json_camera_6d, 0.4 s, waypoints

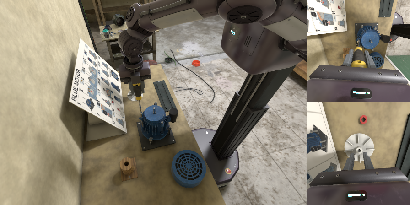R -136 -94 1096, 2 67 75, 97 -19 14, 26. L -66 -50 663, 3 65 76, 99 -12 7, 32. Base. Camera 821, -3 -66 -75
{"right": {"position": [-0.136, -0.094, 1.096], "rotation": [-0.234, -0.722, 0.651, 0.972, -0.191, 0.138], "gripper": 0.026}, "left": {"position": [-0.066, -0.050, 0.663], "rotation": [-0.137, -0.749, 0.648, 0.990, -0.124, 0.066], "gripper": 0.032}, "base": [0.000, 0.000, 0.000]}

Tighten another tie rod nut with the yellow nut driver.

{"right": {"position": [-0.136, -0.094, 1.097], "rotation": [-0.234, -0.722, 0.651, 0.972, -0.191, 0.138], "gripper": 0.026}, "left": {"position": [-0.063, -0.049, 0.663], "rotation": [0.735, -0.531, 0.423, 0.677, 0.536, -0.504], "gripper": 0.000}, "base": [0.000, 0.000, 0.000]}
